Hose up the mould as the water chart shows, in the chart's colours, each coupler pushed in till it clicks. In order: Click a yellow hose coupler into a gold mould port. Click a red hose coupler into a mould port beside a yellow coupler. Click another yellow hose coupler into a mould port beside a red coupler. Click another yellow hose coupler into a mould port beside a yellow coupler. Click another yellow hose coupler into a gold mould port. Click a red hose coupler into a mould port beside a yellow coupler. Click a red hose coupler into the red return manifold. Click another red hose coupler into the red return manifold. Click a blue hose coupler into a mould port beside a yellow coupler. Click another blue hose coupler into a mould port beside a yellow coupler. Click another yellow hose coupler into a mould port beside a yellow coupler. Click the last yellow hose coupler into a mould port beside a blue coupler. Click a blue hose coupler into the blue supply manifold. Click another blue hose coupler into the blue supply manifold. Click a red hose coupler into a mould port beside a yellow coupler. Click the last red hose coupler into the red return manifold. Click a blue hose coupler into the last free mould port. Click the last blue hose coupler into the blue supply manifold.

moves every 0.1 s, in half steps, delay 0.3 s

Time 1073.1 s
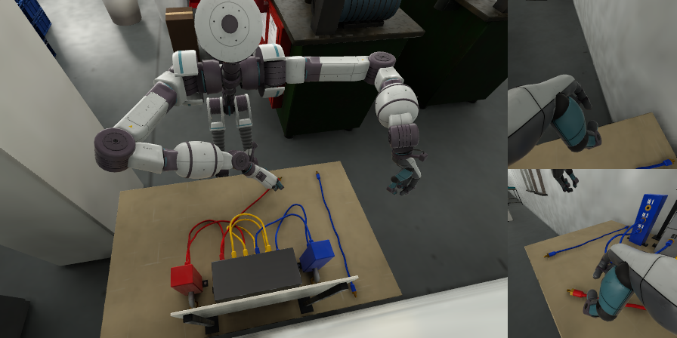C556 R531752403535587535571501429016t524533633i526583635m509554593e390661376 L649710365473579445411458484016t524467633i525416635m509446593e649664505

hold
R505504507
R512510514
R520520524
R523526531
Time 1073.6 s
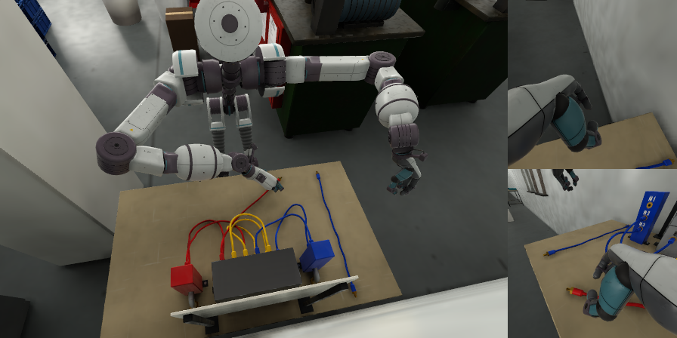C556 R531754403535587535571500429016t524533633i526583635m509554593e389664376 L649710365473579445411458484016t524467633i525416635m509446593e649664505

R521532530
R516534523
R510534512e506554499
R503532505e493560505
R500526500e489550506
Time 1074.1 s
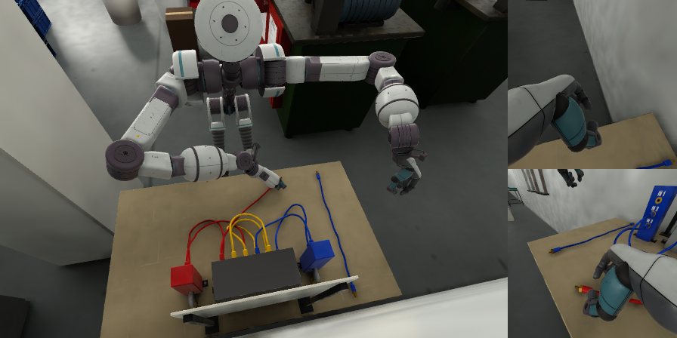C556 R535758408535587535571500429016t524533633i526583635m509554593e394673374 L649710365473579445411458484016t524467633i525416635m509446593e649664505

R500518500
R500508500
R500504500
hold
hold
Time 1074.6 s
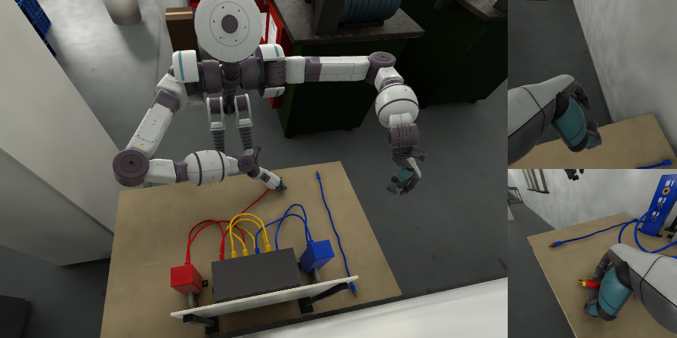C556 R537766411535587535571500429015t524533633i526583635m509554593e394684374 L648710365473579445411458484016t524467633i525416635m509446593e649664505

R502500498t500501501i500499501
R505498497t500504501i501496501
Ri501495500
R502498498t500504500i501494500
R500498500i500495500
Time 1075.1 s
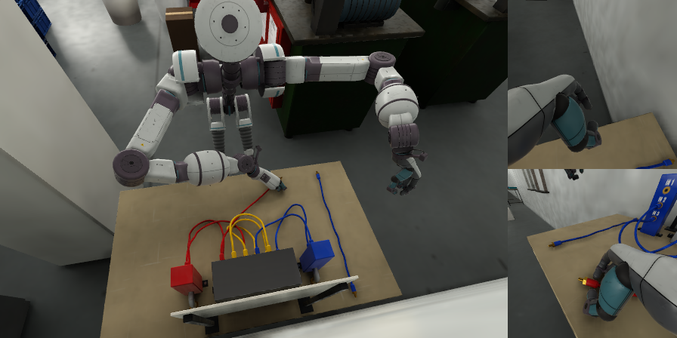C556 R537766411535587536571500429015t525533633i526583635m509554593e394684374 L649710365473579445411458484016t524467633i525416635m509446593e649664505

Ri500495500
Rt499502500i500495500
Rt500503500i501495500
Rt500504500i500499500
Rt500506496i501494496m500500498
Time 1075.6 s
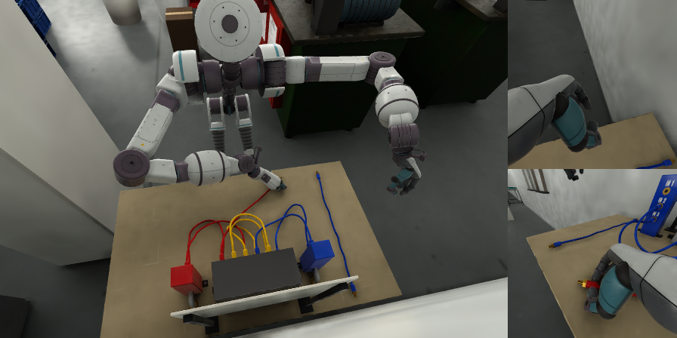C556 R537766410535587535571500429006t525538634i526575636m509554593e395684374 L649710365473579445411458484016t524467633i525416635m509446593e649664505

Rt501513493i502487492m500499496
R500500500t502518490i504481489
R500494500m500500496
R500484500t503519491i504481490m500500496
R497468495500502500500m500500496
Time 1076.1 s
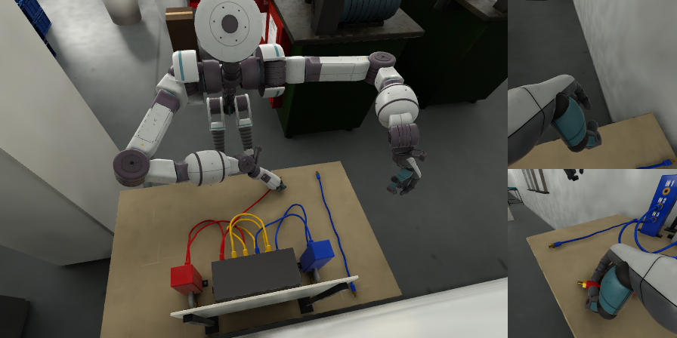C556 R537766410535587535571500429001t524541632i527572635m509554591e395684374 L649710365473579445411458484016t524467633i525416635m509446593e649664505

R494454487500508500500m500500496
R487436471500516500500t503520490m500500496e481454505
R478424455502526502500e472442507
R470416435502536502500i504482488m500500497e463440511
R464414422502544502500e459446515
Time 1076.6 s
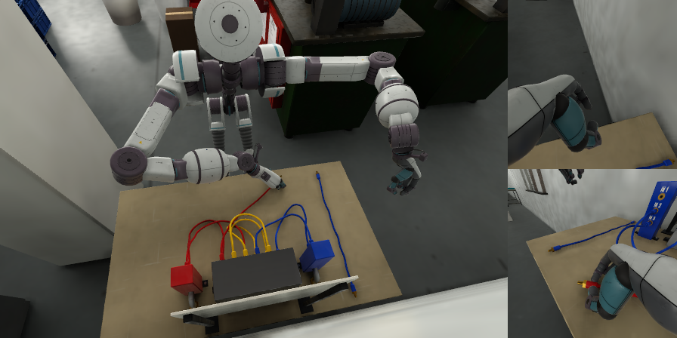C556 R537760409536587534569500427001t524541633i527571636m509553585e393680374 L649710365473579445411458484016t524467633i525416635m509446593e649664505

R461412415502548502500m500501498e462444515
R460410411502550502500e473440515
R455420414504550503500m500502498e473446515 Le500502498
R449426417504552503500e473450515
R434438420502554502500e472462519
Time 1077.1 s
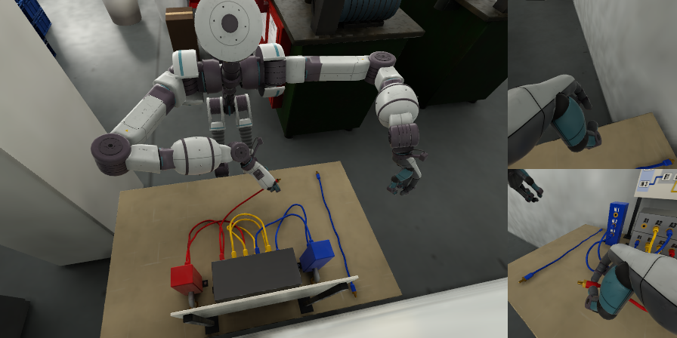C556 R530739392545587523542502409001t524541633i527571636m509554580e384666378 L649710365472579445411458484016t524467633i525416635m509446593e649663505

R416462427503558505500e466476520 Le500498500
R404474429502560502500e463484522
R395488431502562502500e457488522
R391490432504564503500e461492521
R390492434504564503500e468496518
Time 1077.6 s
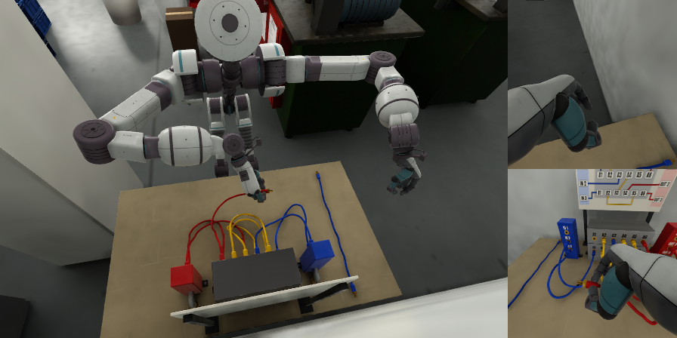C556 R514722370550587503497506400002t524541633i527571636m509556579e375656383 L649710365472579445411458484016t524467633i525416635m509446593e649663505

R390490434504564501500e470496519
R390496434504564501500e470498517
R391494432504564501500e479498514
R393492433502562500500e483498513
R393494433502562500500e484502511
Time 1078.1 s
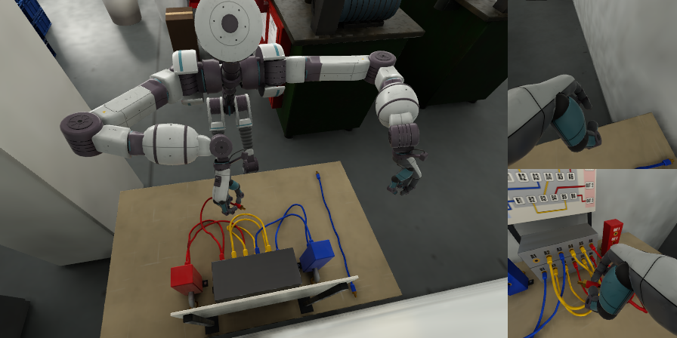C556 R487719352545587480445509417002t524541633i527571636m509556578e364654389 L649710365473579445411458484016t524467633i525416635m509446593e649663505

R393494431502564500500e486504508
R401494430502560500500e495500503
R411502432502554500500
R433514432502542500500
R456524431502532500500
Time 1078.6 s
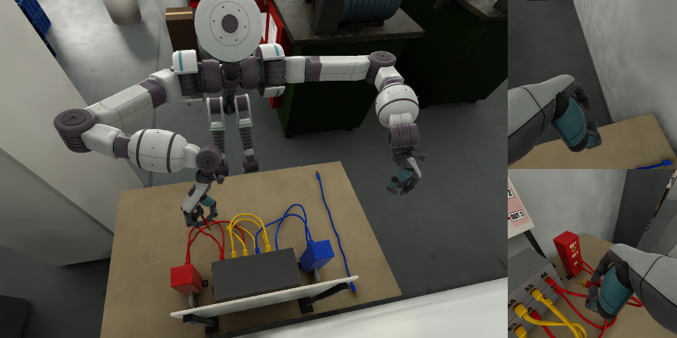C556 R459717334531587461410513458002t524541633i527571636m509556578e358655393 L649710365473579445411458484016t524467633i525416635m509446593e649663505

R480532435500518502500
R497532442500508502500
R507526454
R506518467
R504510478
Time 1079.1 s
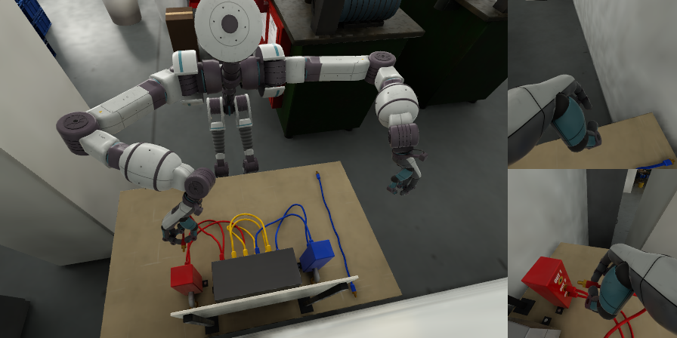C556 R443719319518588455402514489002t524541633i527571636m509556578e360658391 L649710365473579445411458484016t524467633i525416635m509446593e649663505

R503502486
hold
hold
hold
R501498494496498499500
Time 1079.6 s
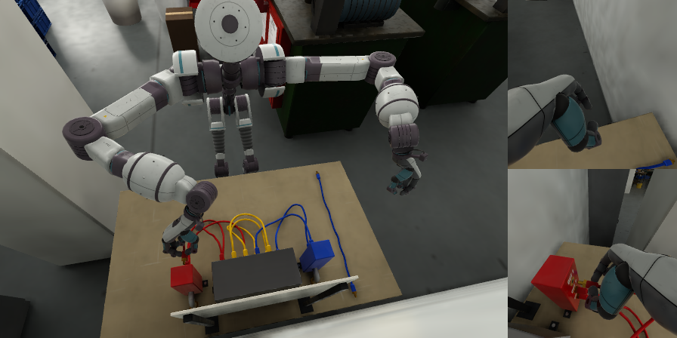C556 R444724309516588455401514491002t524541633i527571636m509556578e364660388 L649710365473579445411458484016t524467633i525416635m509446593e649663505

R502496488
R503496486496498499500e502492498
R502498488
R501502492
R499506496
R496506497
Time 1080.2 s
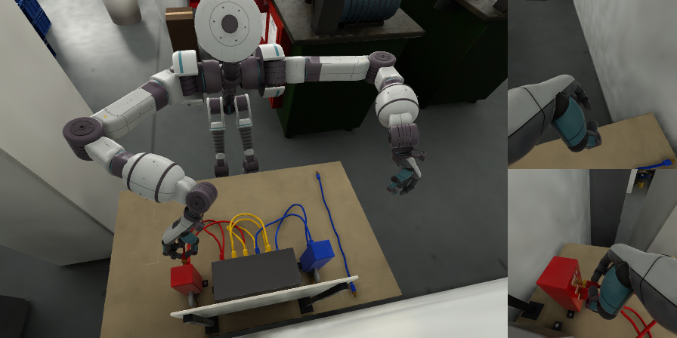C556 R445724307517587453402514489002t524541633i527571636m509556578e364659388 L649710365473579445411458484016t524467633i525416635m509446593e649663505

R497506495
R501504496
R503498496
R503496494
R501498494
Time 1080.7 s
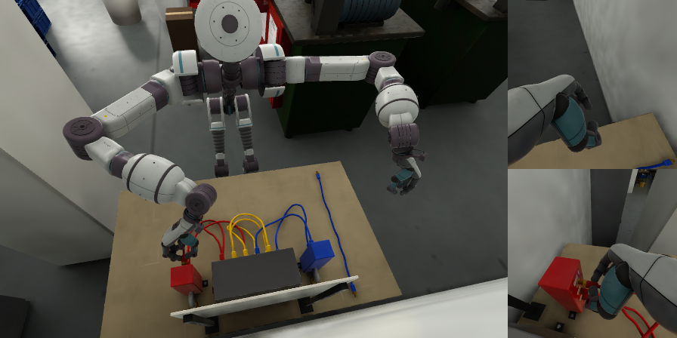C556 R444724306518586453402514489002t524541633i527571636m509556578e364659388 L649710365473579445411458484016t524467633i525416635m509446593e649663505

R501498494
hold
hold
hold
R501500492
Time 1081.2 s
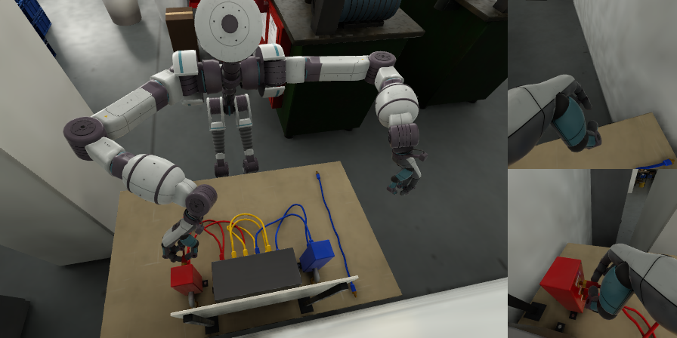C556 R445724305517586453402514489002t524541633i527571636m509556578e365659387 L649710365473579445411458484016t524467633i525416635m509446593e649663505

R503500486
R506500481
R506500479
R506496479
R506496479
R504498480
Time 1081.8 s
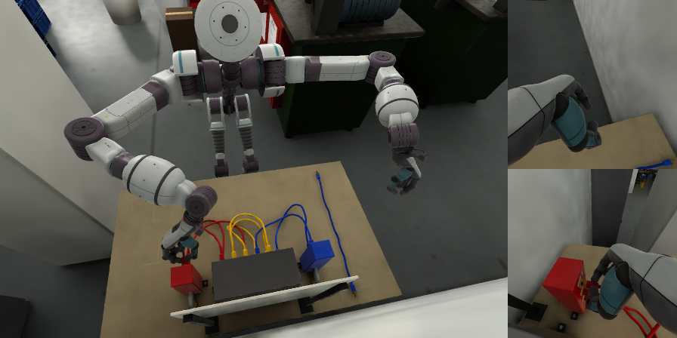C556 R445724304517586453402514489002t523541633i527571636m509556578e366660387 L649710365473579445411458484016t524467633i525416635m509446593e649663505

R501502482
R501506484
R499510484
R500508488
R501506492
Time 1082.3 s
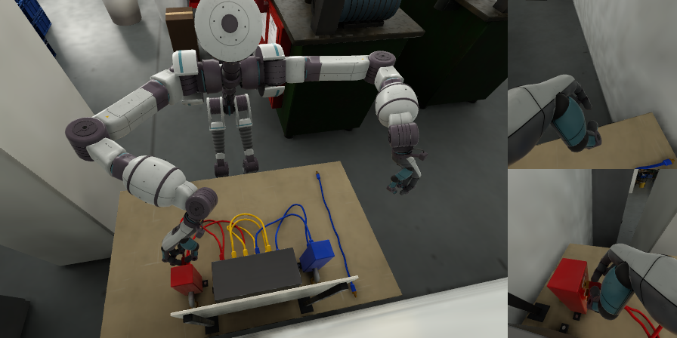C556 R445723302517586453402514489001t521542632i527572636m509556578e367659386 L648710366473579445411458484016t524467633i525416635m509446593e649663505

R503502493
R503498493
R501500496
R500502502
R499502508
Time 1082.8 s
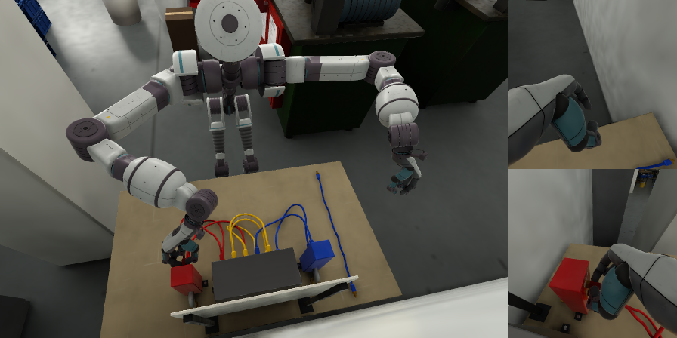C556 R446724301518586452402514489001t522542632i527572636m509556578e367660386 L649710366473579445411458484016t524467633i525416635m509446593e649663505

R498502510
R498500510
hold
hold
Rt502519490i504481488
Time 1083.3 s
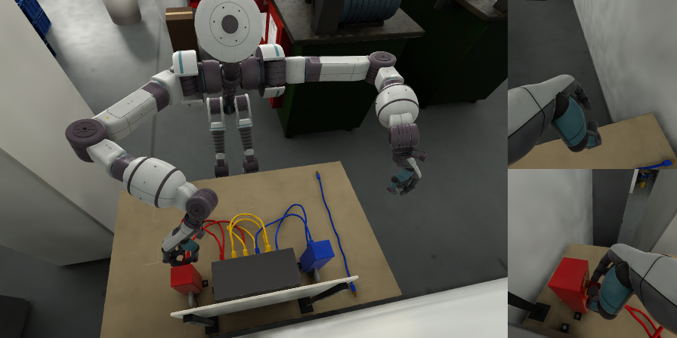C556 R446724301518586453402514489002t523542633i527571636m509556578e366660386 L649710365473579445411458484016t524467633i525416635m509446593e649663505

R499500506
R500500500
R501500494
R498500498
R498500502t502517491i504483489
hold
Rt502517491
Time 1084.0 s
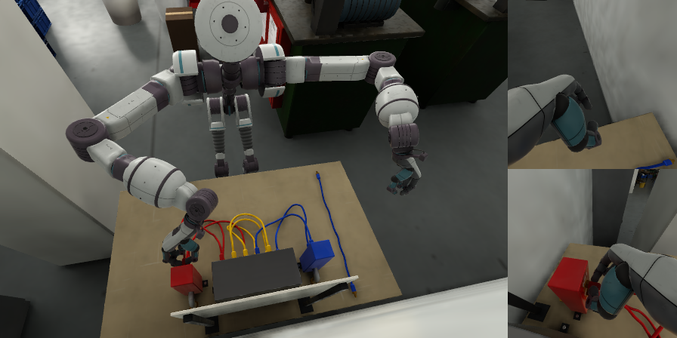C556 R446724301517586453402514489002t523542633i527571636m509556578e367660386 L649710365473579445411458484016t524467633i525416635m509446593e649663505

Rt502519490i504481488
hold
Rt501515492i503485491
Rt500505498i500495498
Rt500499500i500501500
R500500502
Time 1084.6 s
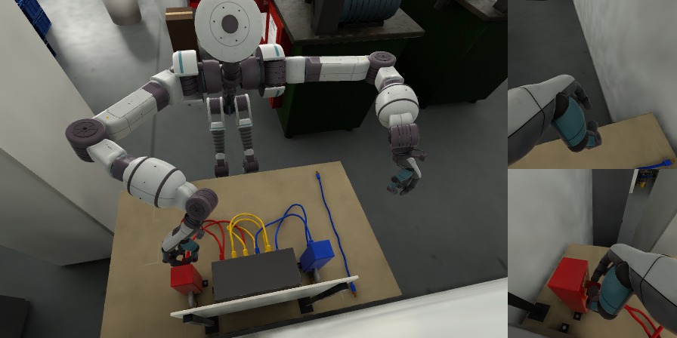C556 R446724301518586453402514489002t523542633i527571636m509556578e366660386 L649710365473579445411458484016t524467633i525416635m509446593e649663505

Rt500499500i500501500
Rt500499500i500501500
Rt500497500i499503500
Rt501493500i499509499m500499504
Rt501490501i499512499m500500507
Rt500494500i499508499m500500507
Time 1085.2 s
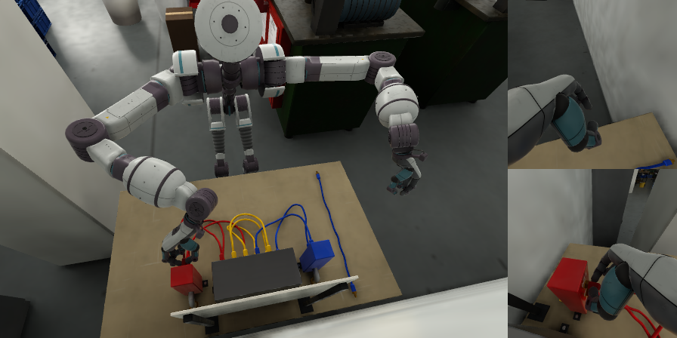C556 R445724301517586453402514489005t523540633i527573636m509556578e366660386 L649710365473579445411458484016t524467633i525416635m509446593e649663505

Rt500499500m500500508
Rm500499506
Ri500499500m500499505
Rm500500503
hold
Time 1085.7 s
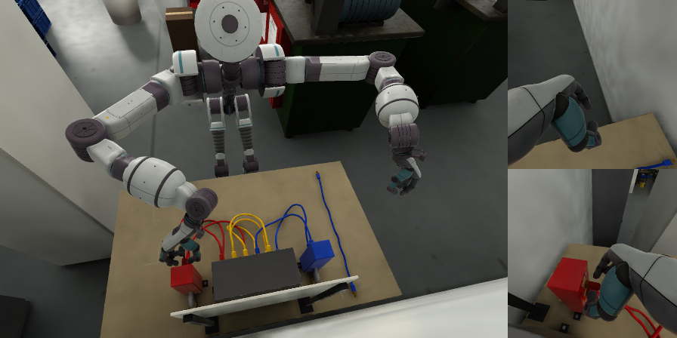C556 R445724301518586453402514489018t524532633i525584635m509555588e366660386 L649710365473579445411458484016t524467633i525416635m509446593e649663505

hold
L500500500500498500500
R500494502 L495502503500492500500
R497488507 L488506508500486498500
R495476517 L481510515501474494500
R490466529 L472514519503462493500
R480458541e469476523 L463518524503450493500
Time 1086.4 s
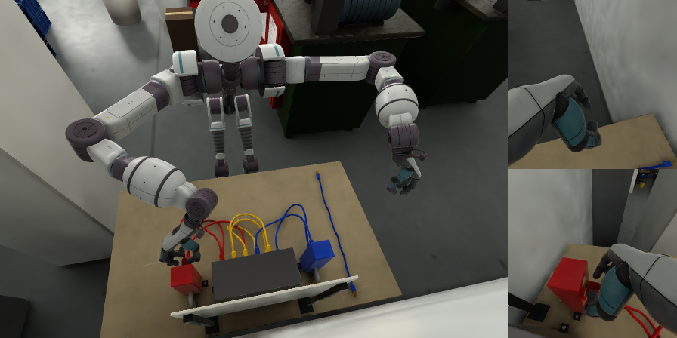C556 R445724302518586453402514489017t524532633i526583635m509555592e366660386 L648710365474579444411458482016t524467633i525416635m509446593e649663505

R464458548500500498500 L458522527505442493500
R440464546501498494500 L456522528506438491500
R417476541502498490500 L454524526508438491500
R391490526503498486500 L455522524510438492500
R375498513503496484500 L455522524511438494500
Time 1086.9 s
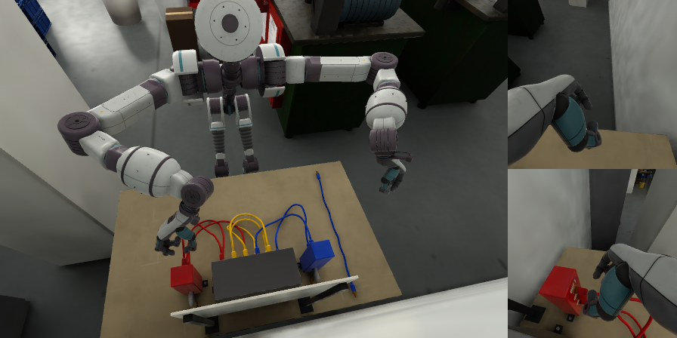C556 R442715310518586452402514489017t524532633i526583635m509555592e360656391 L642714370498580440421462451016t524467633i525416635m509446593e648661499

R366502507503496482500e399524605 L457522524511438494500
R366504507503496482500e406522608 L457524522511438496500e475484418
R369504506501496482500e418526609 L459524523511438498500e472476421
R371508506501496482500e430530603 L461522523511436498500e471476427
R383508504501498484500 L459522523510436500500e472474436
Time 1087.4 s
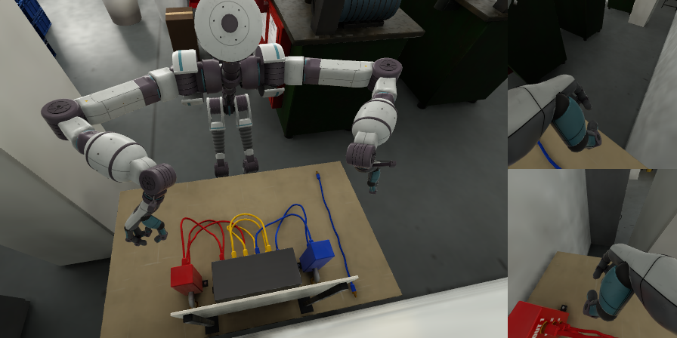C556 R415712316529584454404526487016t524532633i526583635m509555592e335660413 L632720378532583454457470415016t524467633i525416635m509446593e645658480

R399512505502498488500 L461522523510438500500e472478442
R428510505501498492500 L463524522510438502500e478486455
R455508504501498494500 L463524522509438504500
R480502500 L463526522509438506500
L465526522509438506500
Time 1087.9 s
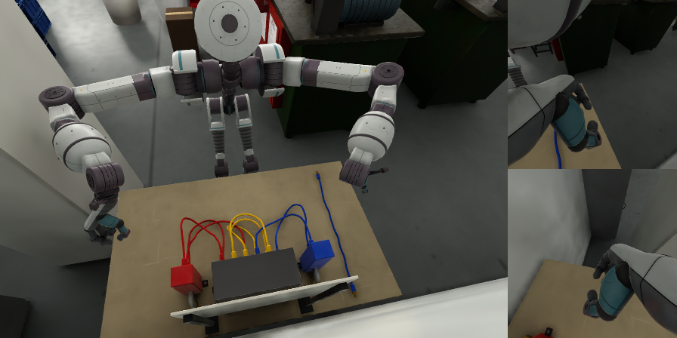C556 R384714317542580457410540484016t524532633i526583635m509555592e318666437 L623727386550585484508477403016t524467633i525416635m509446593e638652463

L465526522507438507500
L465524524505438507500e507518507
L465524526504438509500e511520516
L465524526504438509500e515520527
L467528526504436509500e520526536
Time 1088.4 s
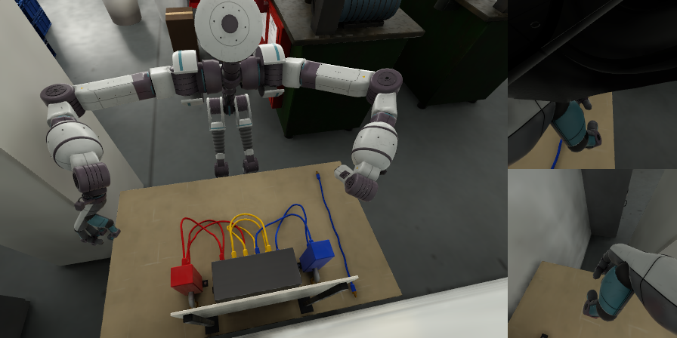C556 R378715317545579458411542484016t524532633i526583635m509555592e316668441 L613733393547587518558485420016t524467633i525416635m509446593e636655458

L467526524502436511500e525532550
L468526527500436510500
L468526527500438510500
L471532525498444510500
L474538521498452510500
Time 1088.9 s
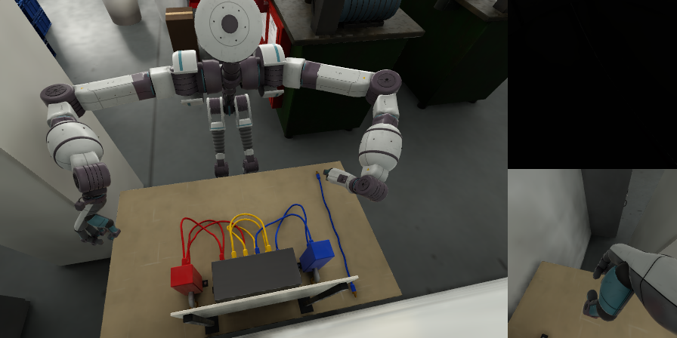C556 R378715317545579458411542484016t524532633i526583635m509555592e316668441 L603740400525587542592492462016t524467633i525416635m509446593e640661465

L483542517499464508500
L488544510497476506500
L493538505497488504500
L498526502
L500514500
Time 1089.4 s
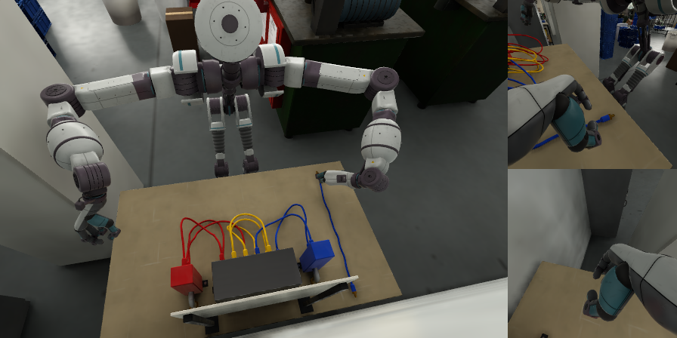C556 R378714318545579457411542484016t524532633i526583635m509555592e316668441 L595748407499588548600499505016t524467633i525416635m509446593e646668480

hold
hold
hold
L497504507500498500500
L493510515502498500500
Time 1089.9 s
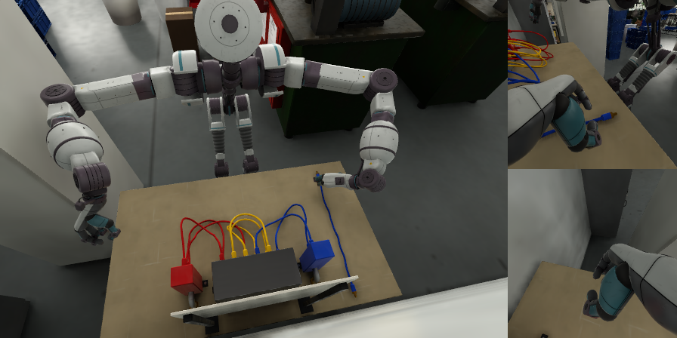C556 R378715317545579457411542484016t524532633i526583635m509555592e316668441 L594754407495588547599500510016t524467633i525416635m509446593e646670482

L488520530504498501500
L483526537506498501500
L485532538e503504515
L488534530504498501500
L493534517
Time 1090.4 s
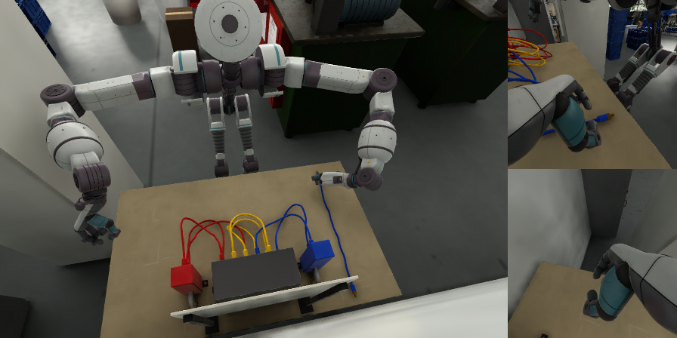C556 R378715317545579457411542484016t524532633i526583635m509555592e316668441 L593757411494588548599500511016t524467633i525416635m509446593e647671484

L497534507
L500526500
L500516500
L500508500
hold
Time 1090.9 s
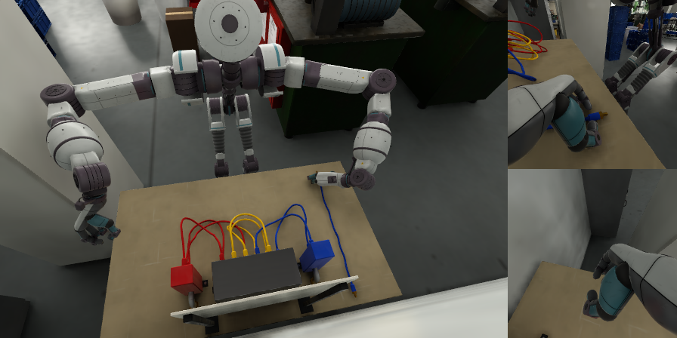C556 R378715317545579457411542484016t524532633i526583635m509555592e316668441 L590765416493586550599500512016t524467633i525416635m509446593e647673485

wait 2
L501500504t499499500i500502500
L501498506t499495500i500505500
R500500500 L501496506500500500500
Li500505500
Li500505500
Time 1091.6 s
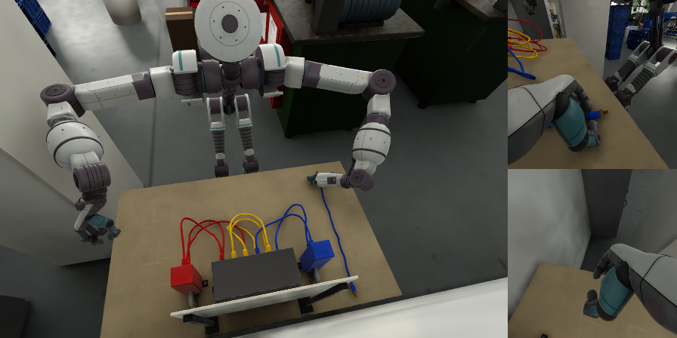C556 R378715317545579457411542484016t524532633i526583635m509555592e316668441 L590766416494586550599500512015t524467633i526417635m509446593e647673485

L498500500t500499500i500505500
Lt500498500i500505500
Lt500497500i500505500
Lt500496500i500505500
Lt501497498i501503498
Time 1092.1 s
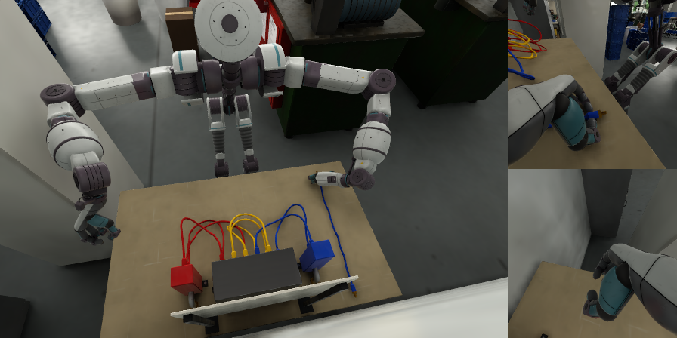C556 R378715317545579457411542484016t524532633i526583635m509555592e316668441 L590765417494586550599500512006t524462633i527425635m509446593e647673486

Lt502490495i502510494m500500497
Lt502483491i503516489m500501496
L500494500t503481491i504517489m500501496
L500482502t502480491i500519489m500500496
L497466506500502500500t504479490m500500496
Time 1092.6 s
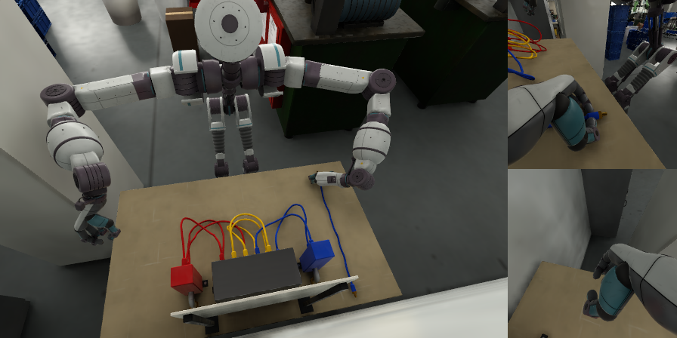C556 R378715317545579457411542484016t524532633i526583635m509555592e316668441 L590765417494586550599500512003t524460633i527428635m509446593e647673486

L492450511500504500500m500500496
L479430523500506500500m500500496
L469414537500510498500t504482491i503518489m500500496
L457404553500516498500i503519488m500500496e507478540
L451398564500518498500t505481490i504520488m500499497e506478542
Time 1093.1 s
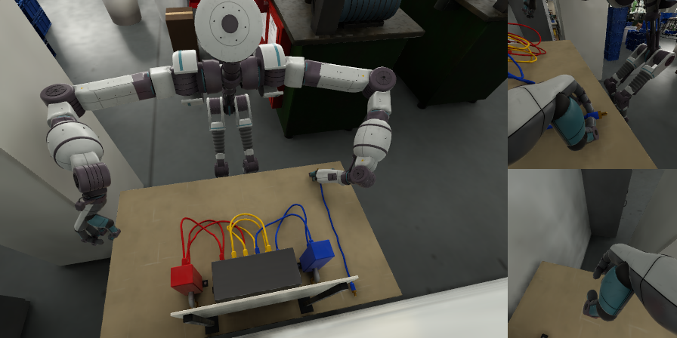C556 R378715317545579457411542484016t524532633i526583635m509555592e316668441 L590759418494587550599500511000t523458633i528429636m509446585e648672488

L446396571502520498500m500499498
L445396573502520498500m500498498
L444396571502520498500
L445398567502520498500
L447410553502526498500
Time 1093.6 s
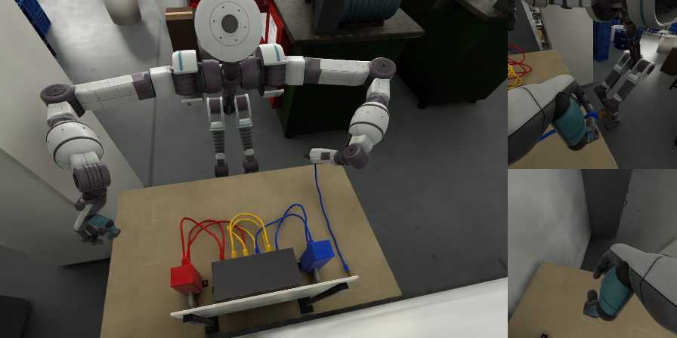C556 R378715317545579457411542484016t524532633i526583635m509555592e316668441 L579735432503587549600498498001t524458633i527429636m509445580e649668500

L453424532502532498500e492460454
L459448500503542496500
L464468473501550494500
L469486451499558494500
L471494439497562495500
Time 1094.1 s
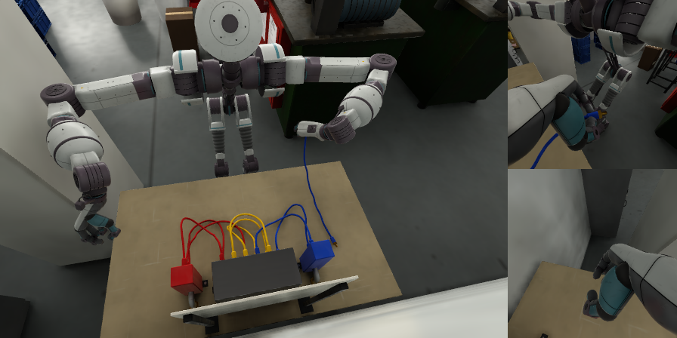C556 R378714318545579457411542484016t524532633i526583635m509555592e316668441 L566711447516587546597495476001t524458633i527429636m509444578e649663500

L473498436497562495500e445454363
L475500436495564495500e442456377
L475498438493564495500
L475498438493564497500e441468403
L477500437493564497500e436452417
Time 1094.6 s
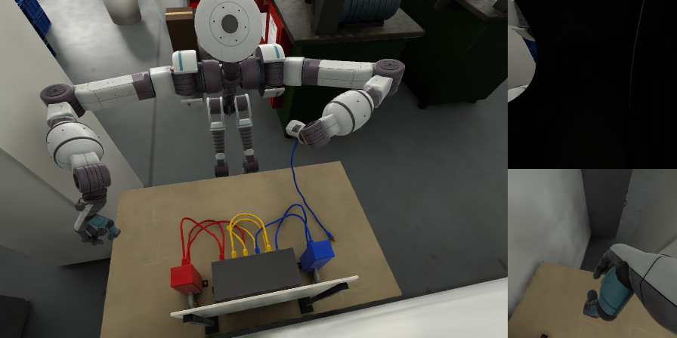C556 R378715317545579458411542484016t524532633i526583635m509555592e316668441 L560707435540587530573490433001t524458633i527429636m509444578e639650467

L479500437492564499500e435432435
L479498439490564498500e437432447
L479498439490564500500e447450457
L481498437491564502500e451446470
L484500436491562502500e459456478
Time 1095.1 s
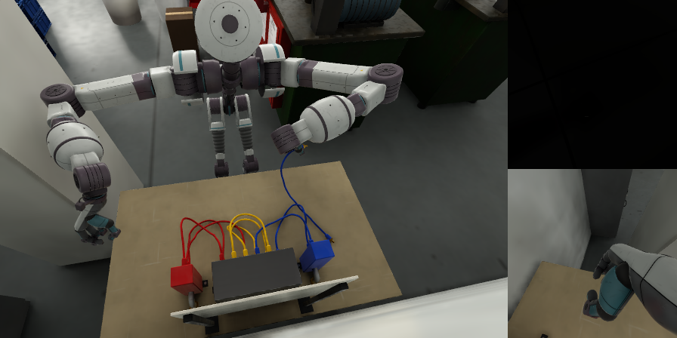C556 R378715317545579458411542484016t524532633i526583635m509555592e316668441 L555707419551586501530484406001t524458633i527429636m509444578e624639444

L480504431491562502500e470480478
L476510424491562504500e478504476
L472516409493560505500e470484478
L469522396493556505500e466476477
L463526385493556507500e468492474
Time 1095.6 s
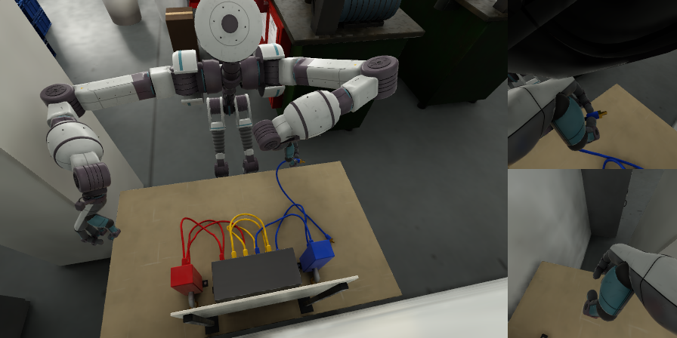C556 R378715317545579457411542484016t524532633i526583635m509555592e316668441 L548707400539585466471476407001t524458633i527429636m509444578e612628435

L460530380493556507500e477516469
L460534376495554507500e483522470
L463534375494554509500e485528473
L464534377494552509500e493542474
L467534382495548507500e499550475
